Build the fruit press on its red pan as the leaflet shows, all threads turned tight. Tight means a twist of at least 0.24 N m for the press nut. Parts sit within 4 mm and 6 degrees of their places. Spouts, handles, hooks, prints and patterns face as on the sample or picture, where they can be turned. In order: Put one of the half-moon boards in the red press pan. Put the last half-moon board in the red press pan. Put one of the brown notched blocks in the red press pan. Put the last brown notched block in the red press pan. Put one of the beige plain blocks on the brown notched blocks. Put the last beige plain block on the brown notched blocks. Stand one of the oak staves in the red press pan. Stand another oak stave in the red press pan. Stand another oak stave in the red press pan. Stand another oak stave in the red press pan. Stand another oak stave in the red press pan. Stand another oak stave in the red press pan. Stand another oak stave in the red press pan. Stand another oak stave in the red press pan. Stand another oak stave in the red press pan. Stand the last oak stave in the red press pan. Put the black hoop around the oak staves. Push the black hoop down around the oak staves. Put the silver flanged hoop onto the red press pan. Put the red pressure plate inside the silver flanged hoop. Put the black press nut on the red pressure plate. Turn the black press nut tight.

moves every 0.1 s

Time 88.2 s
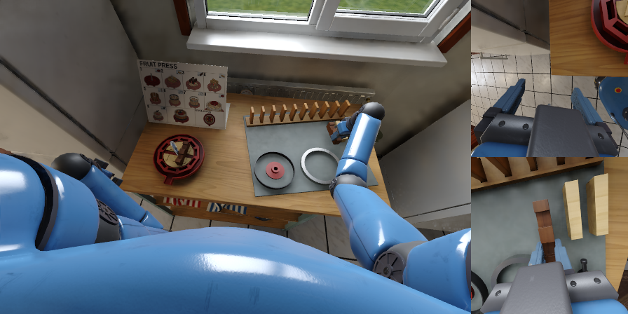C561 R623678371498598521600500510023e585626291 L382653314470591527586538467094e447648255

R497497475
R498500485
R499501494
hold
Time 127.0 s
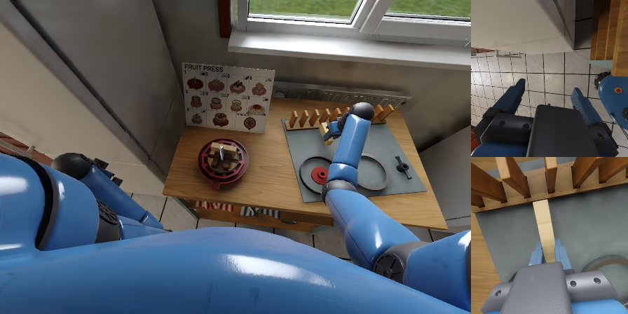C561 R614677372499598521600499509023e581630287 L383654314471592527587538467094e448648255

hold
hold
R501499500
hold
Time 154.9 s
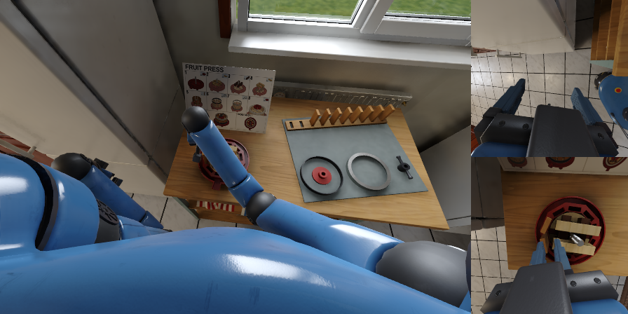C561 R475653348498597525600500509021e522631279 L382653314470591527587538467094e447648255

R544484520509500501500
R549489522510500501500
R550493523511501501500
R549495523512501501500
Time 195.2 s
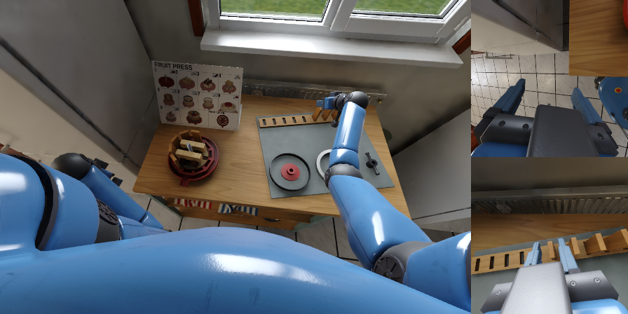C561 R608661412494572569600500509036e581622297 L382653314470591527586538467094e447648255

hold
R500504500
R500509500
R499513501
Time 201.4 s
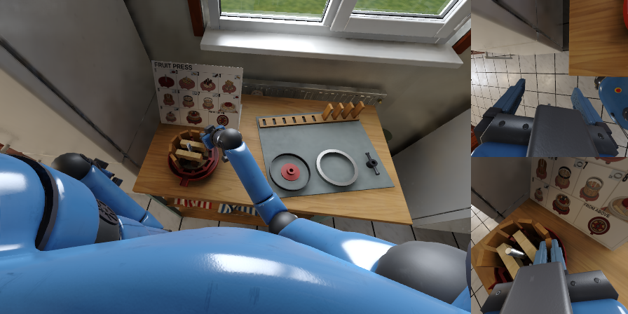C561 R468659364449566555574501567011e539642267 L382653314470591527586538467094e447648255

R497508502497500497500
R497509503496500497500
R498507502497500498500
R499504500
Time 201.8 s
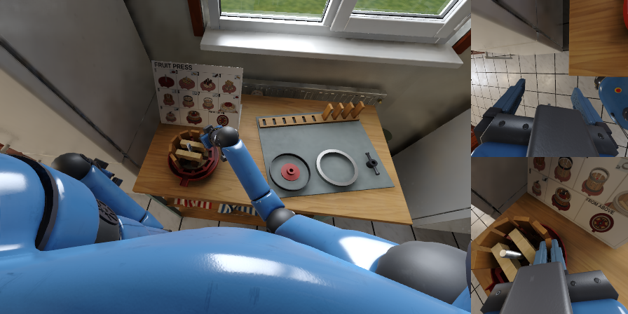C561 R467662365453571552574500567011e537641269 L382653314470591527586538467094e447648255

hold
R500501500
hold
hold
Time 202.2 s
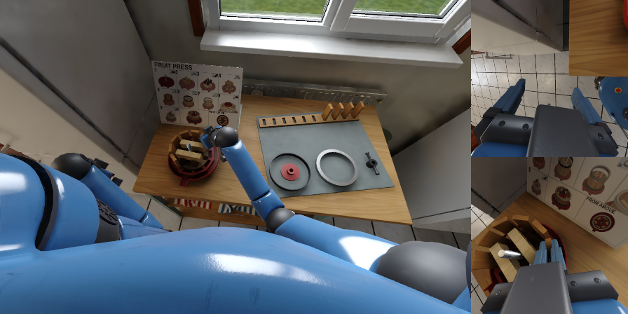C561 R467663365453571552574500567011e537641269 L382653314470591527586538467094e447648255

hold
R500499499500500500510
hold
hold
R500500500
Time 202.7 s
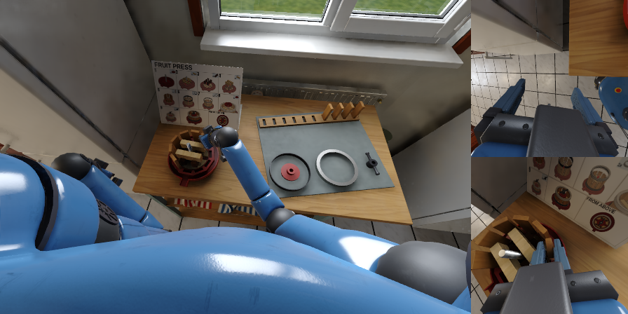C561 R467663365453571552574500567021e537641269 L382653314470591527586538467094e447648255

hold
hold
R500496500
R500489500
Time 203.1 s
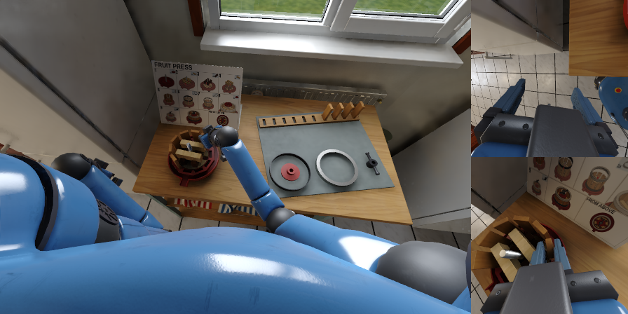C561 R467662365453571552574500567021e537641269 L382653314470591527586538467094e447648255

R500480500
R500471500
R500465500500500500515
R500463500
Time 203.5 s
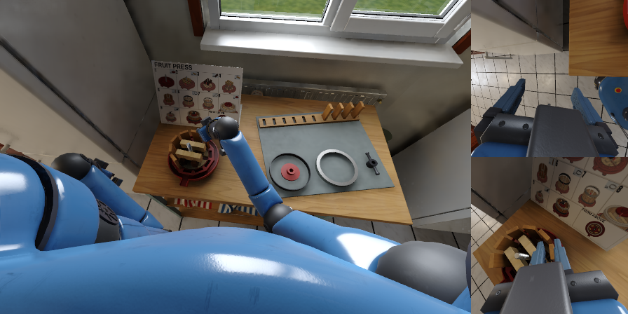C561 R467649365453571552574500567021e535639272 L382653314470591527586538467094e447648255

R500464500
R500465500
R500472500
R500480500
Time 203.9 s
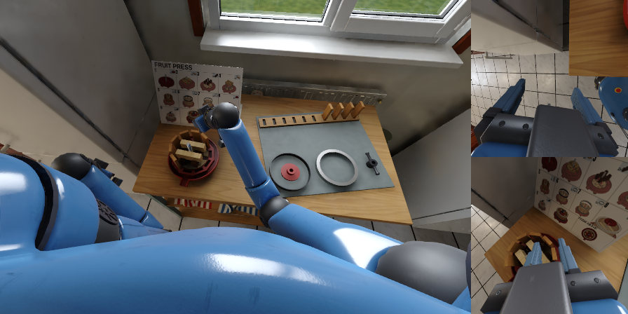C561 R467635365453571552574500567036e532636277 L382653314470591527586538467094e447648255

R500488500
hold
hold
hold
R500502500 L500502500
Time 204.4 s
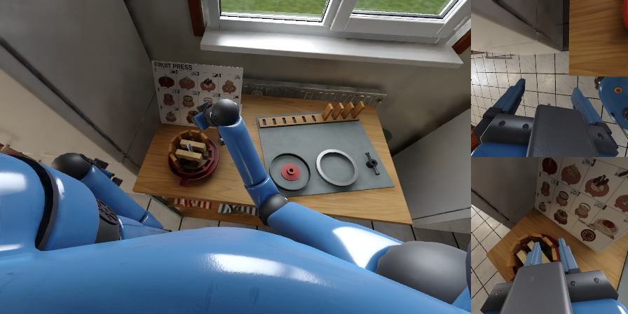C561 R467633365453571552574500567036e531635278 L382653314470591527586538467094e447648255

R500507500e500507500 L500507500e500508500
R500515500e500516501 L500515500e499516501
R500522500e500521500 L500521500e500521500
R500526500e501522498 L500525500e503521498
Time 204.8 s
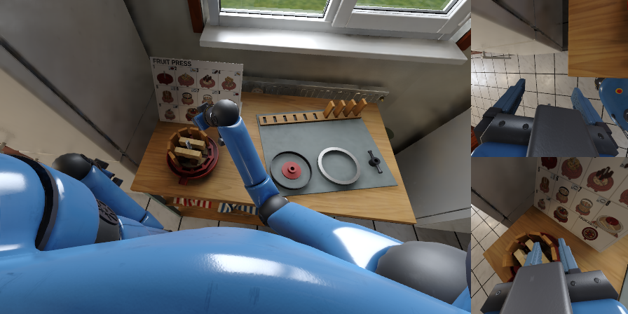C561 R467634365453571552574500567036e531635278 L382654314470591527586538467094e447648255

R500525500e501521498 L500525500e503520498
R500520500e500520500 L500521499e501520499
R500518499e500520501 L500519499e500520500
R500519499e500520501 L500519500e499520501
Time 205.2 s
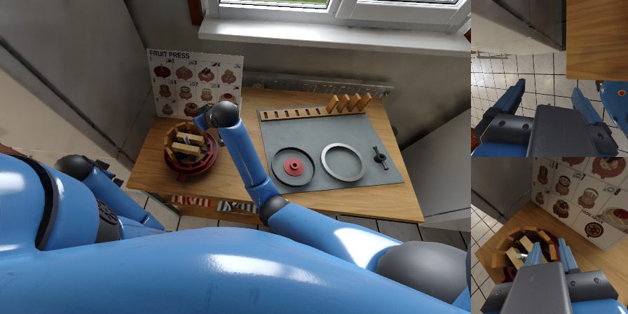C561 R467635365453571552574500567036e532637277 L382655314470591527586538467094e448649254

R500519500e500520501 L500518500e499520501
R500518500e499519501 L500518500e499520501
R500514500e498518503 L500514500e497520503
R500507500e498512503 L500507500e497513503
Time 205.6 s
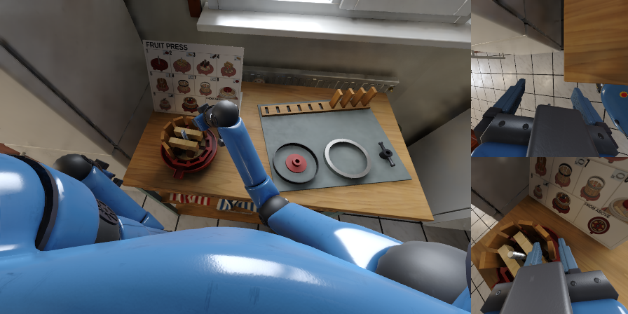C561 R467634365453571552574500567036e531635278 L382654314470591527586538467094e447648255

hold
hold
hold
hold
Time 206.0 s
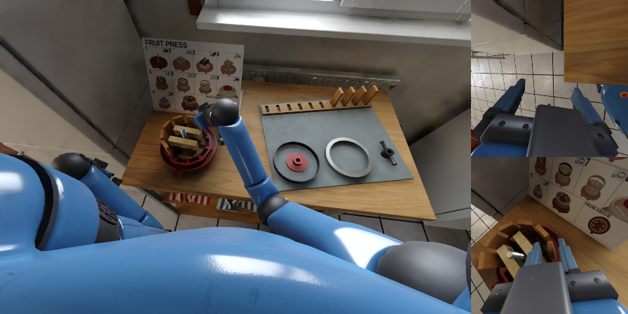C561 R467633365453571552574500567036e531635278 L382653314470591527586538467094e447648255

R506495499
R515489499500501500500
R529486503499503499500
R542486508498505499500 L501500500
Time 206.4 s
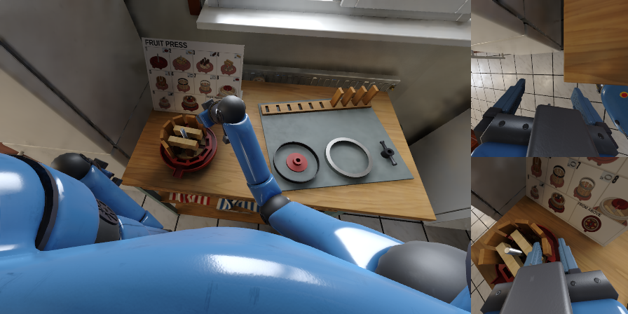C561 R474629365454571553576500565036e533635279 L382653314470591527587538467094e447648255

R550490514498507498500
R552495517498509498500
R552498518497510498500
R552499518497510498500
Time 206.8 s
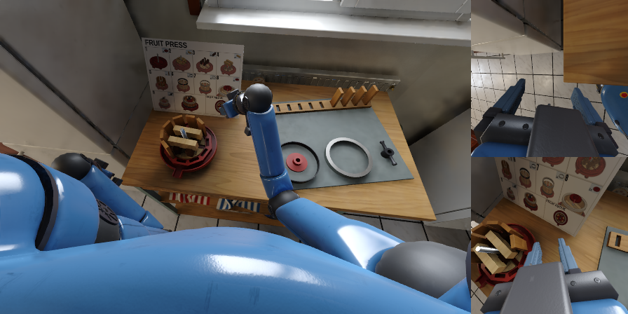C561 R494626371461574555582501557036e540635283 L382653314470591527586538467094e447648255

R552501518497509498500
R553502518497509498500
R553503518497510498500
R552504518497510498500
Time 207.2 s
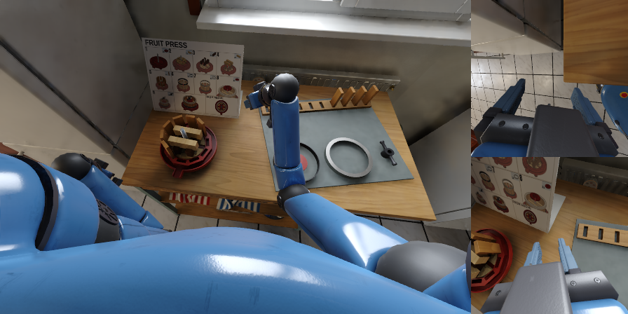C561 R520627380473578556590501543036e547633288 L382653314470591527586538467094e447648255

R552504517497509498500
R553504517497509498500
R553505517497510499500
R552505517498510499500
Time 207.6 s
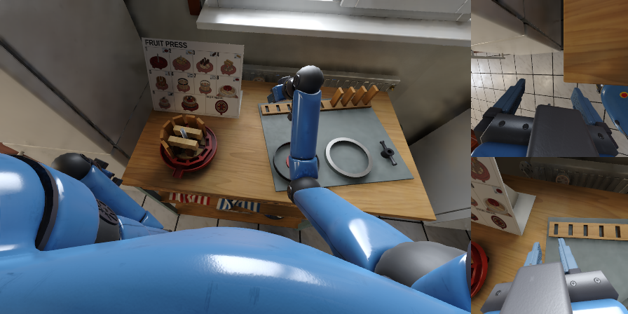C561 R544629388482581556596501529036e556631292 L382653314470591527586538467094e447648255

R552505516498510499500
R552505516497510499500
R552505516497509499500
R552505516497508499500
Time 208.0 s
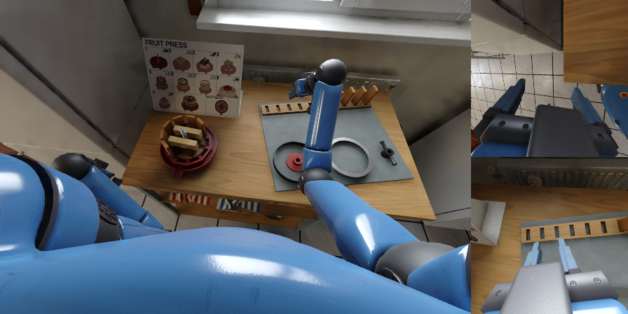C561 R567631395491584554599501515036e564627297 L382653314470591527586538467094e447648255

R552505516498506499500
R552505516499504499500
R551505516
R551504516
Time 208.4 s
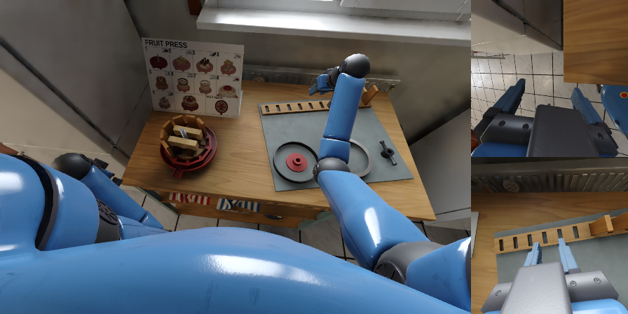C561 R590634402495585552600500509036e574620302 L382653314470591527586538467094e447648255

R551504516
R550504516
R546503515
R541501514
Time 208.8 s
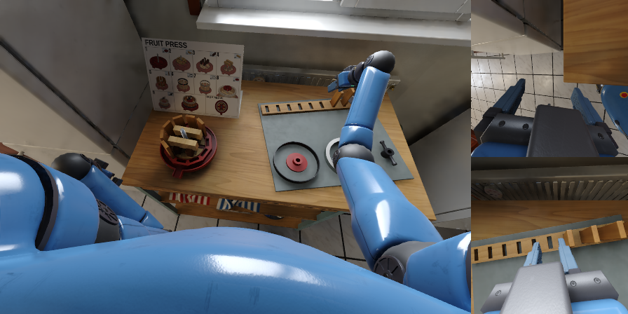C561 R612636409495585552600500509036e586609308 L382653314470591527586538467094e447648255

R530500510
R518499506
R507499503
R501499501
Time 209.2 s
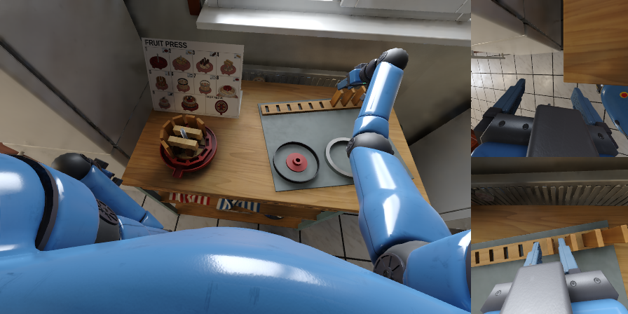C561 R622636412495585552600500509036e591602310 L382653314470591527586538467094e447648255

hold
hold
hold
R500504501
R500509501
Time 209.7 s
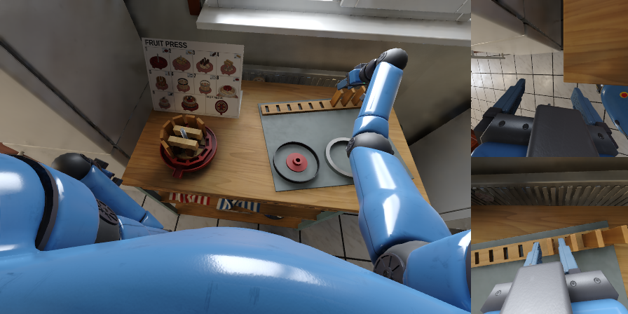C561 R622637412495585553600500509036e591602310 L382653314470591527586538467094e447648255

R499513501
R499516501
R499513501
R499509500
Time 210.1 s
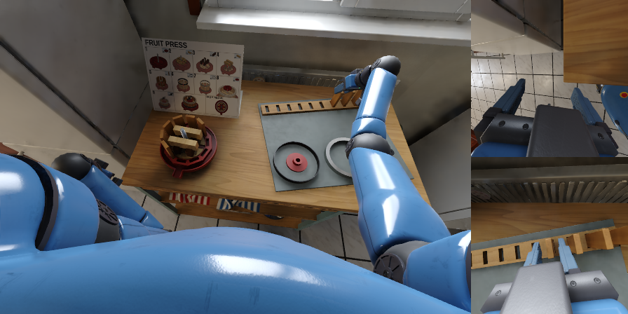C561 R621643413495585553600500509036e590602310 L382653314470591527586538467094e447648255

hold
hold
R500500500500500500464
hold
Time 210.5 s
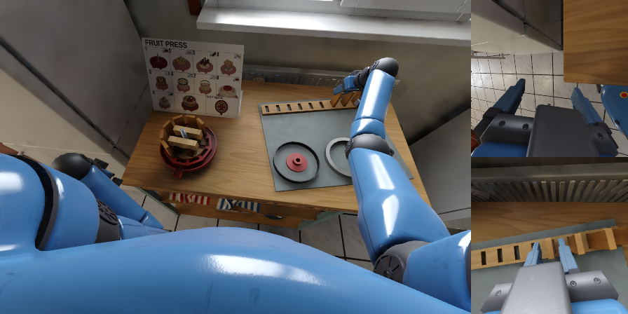C561 R621644413495585553600500509036e590603310 L382653314470591527586538467094e447648255

hold
hold
hold
hold
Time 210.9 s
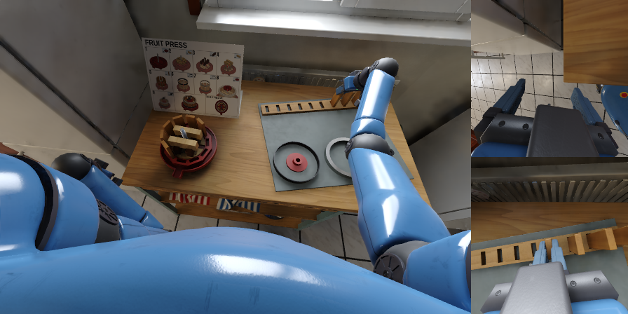C561 R621644413495585553600500509011e590603310 L382653314470591527586538467094e447648255

hold
hold
R500498499
R500492499
R500484500
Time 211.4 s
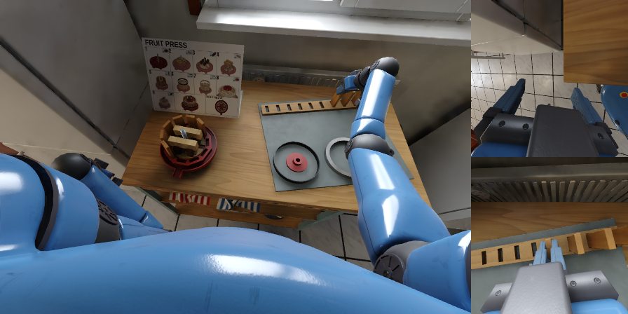C561 R621643413495585553600500509011e590603310 L382653314470591527586538467094e447648255

R495477498
R487474494
R474476489
R462480484
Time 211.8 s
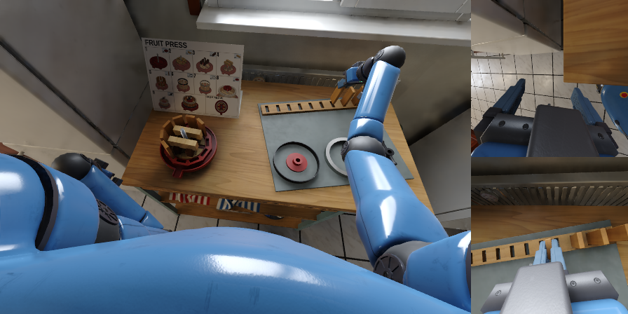C561 R615632410496585553600500509011e587606309 L382653314470591527586538467094e447648255

R454484481
R451488480501500501500
R451491480
R451492480
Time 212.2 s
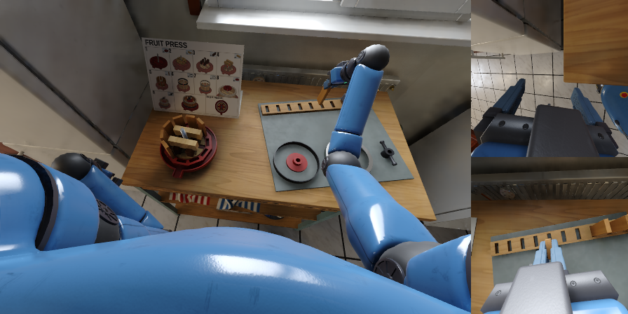C561 R594627402495584554600500508011e577617304 L382653314470591527586538467094e447648255

R451493480500499500500
R450494480501499500500
R450495480
R450495480
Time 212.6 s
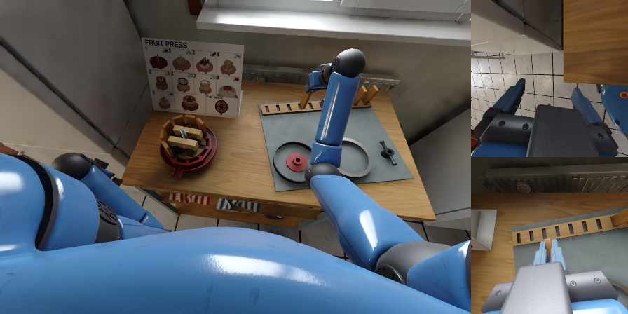C561 R573624393495584555600500509011e566625299 L382653314470591527586538467094e447648255

R450496480
R451496479501499500500
R451496479
R451497480501500501500
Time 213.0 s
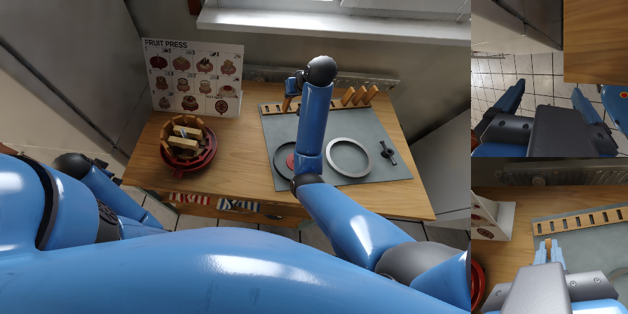C561 R551622384495583556600499510011e555629294 L382653314470591527586538467094e447648255

R451498480
R451497480
R451498480501499500500
R451498480
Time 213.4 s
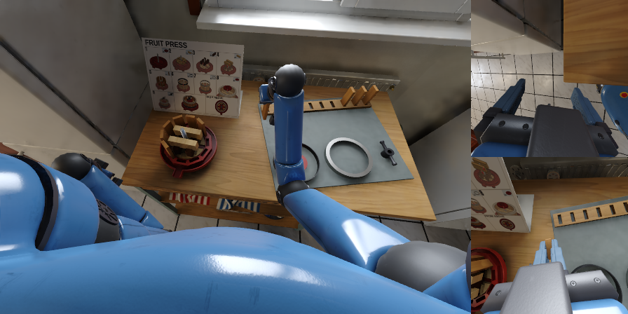C561 R532621376495582556600500509011e545632289 L382653314470591527586538467094e447648255

R451499480
R451500480
R451501480501500500500
R451501480
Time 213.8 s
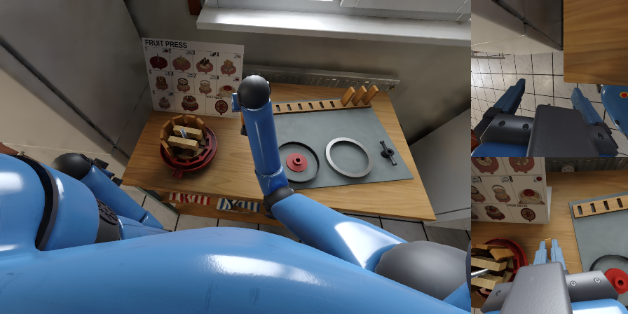C561 R507621366495581558600499510011e534632284 L382653314470591527586538467094e447648255

R451502480
R451504480
R452507481501499501500
R454510482
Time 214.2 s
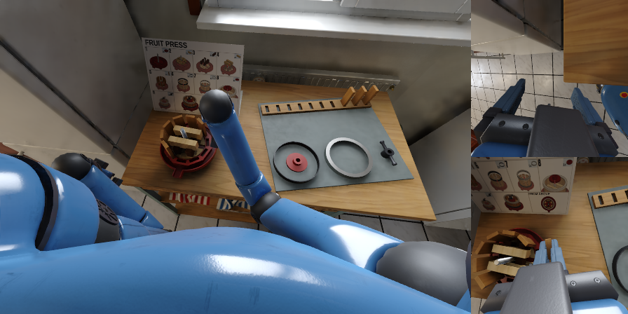C561 R485623358494581558599500510011e524632279 L382653314470591527586538467094e447648255

R464514485
R475517490
R487517495
R497514498
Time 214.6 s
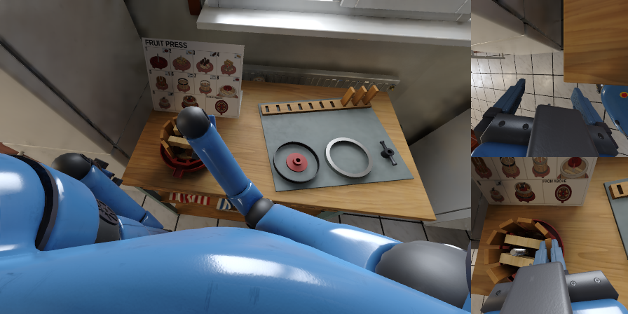C561 R473630353494581559599500510011e521633275 L382653314470591527586538467094e447648255

R501508499
hold
hold
R500499500
hold
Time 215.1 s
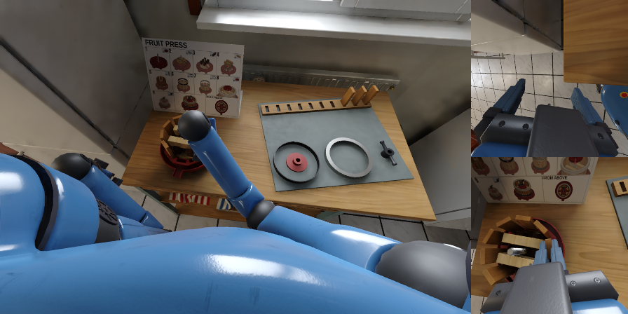C561 R473632353494581559599500510011e522634274 L382653314470591527586538467094e447648255

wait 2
R500502500
R499504500501501500500
R500505499
R500506499499500500500
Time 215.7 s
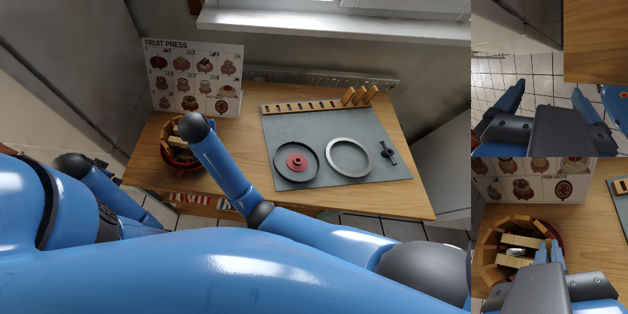C561 R473634353494580559600500510011e522634273 L382653314470591527586538467094e447648255

R500507501497500500500
R500508504496500499500
R500508504496500499500
R499507502497500500500
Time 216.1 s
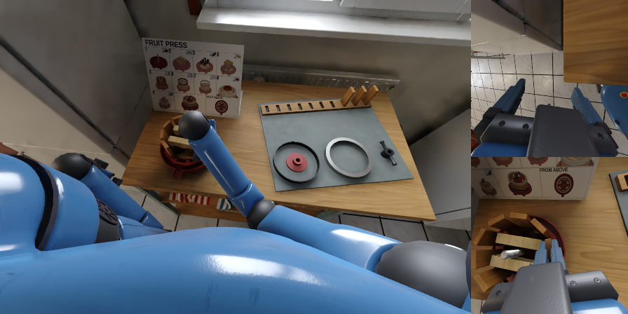C561 R473637354495584555600499510011e522633274 L382653314470591527586538467094e447648255

R500504501
R500501500
R500500500
hold
hold
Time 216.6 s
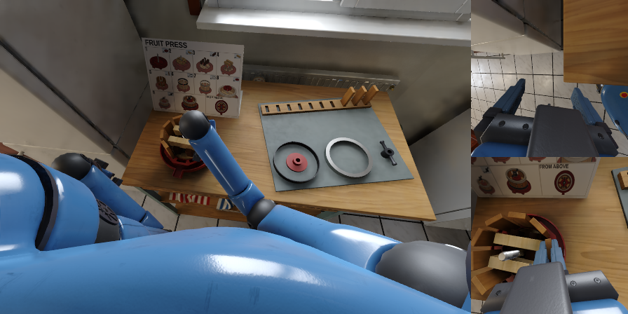C561 R473638354495584554600500510011e522633274 L382653314470591527586538467094e447648255

R500500500500500500510
hold
hold
hold
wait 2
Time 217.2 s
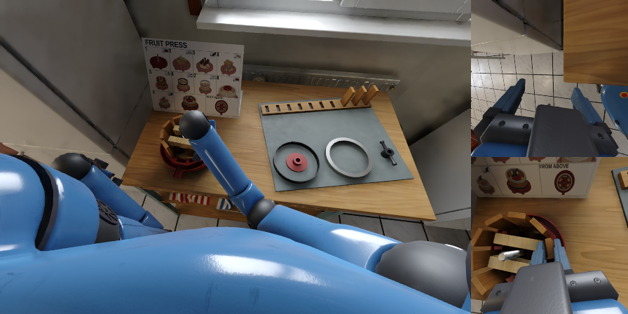C561 R473639354495584554600500510021e522633274 L382653314470591527586538467094e447648255

R500498500
R500492500
R501484500
R505478501
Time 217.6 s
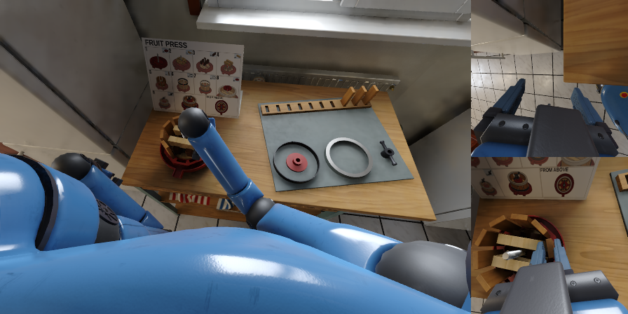C561 R473635354495584554600500510021e521632276 L382653314470591527586538467094e447648255

R512476504500500500515
R527479510
R541484515
R549490518501500500500
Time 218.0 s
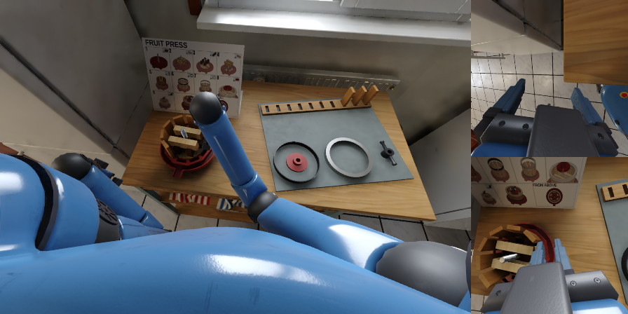C561 R484626358495584554600500510029e524631281 L382653314470591527587538467094e447648255

R551494519503500500500
R551497519503501500500
R551499519503501500500
R551499519503500500500
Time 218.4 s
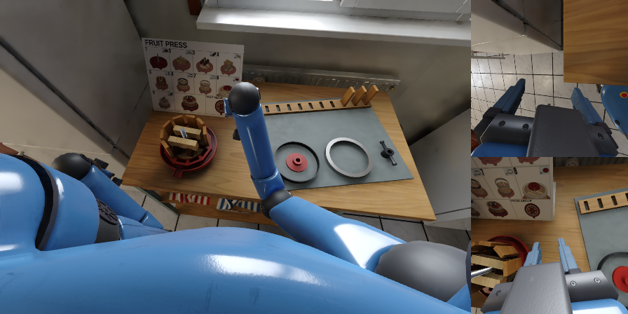C561 R507624367495582557600500509036e535634283 L382653314470591527586538467094e447648255

R551500519502500500500
R551501519502500500500
R551502519503500500500
R551502519503501500500
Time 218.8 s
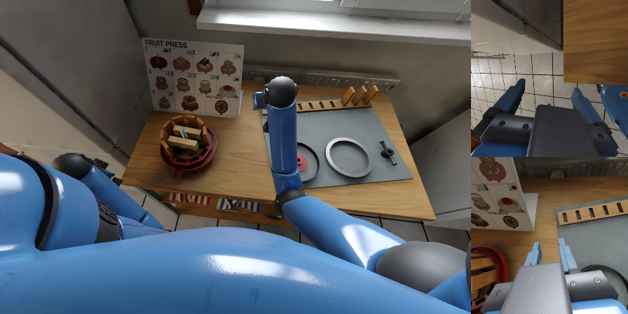C561 R530625375494580560600500510036e546635285 L382653314470591527586538467094e447648255

R551503519503501500500
R551503519503500500500
R551504519503500500500
R551504519503501500500
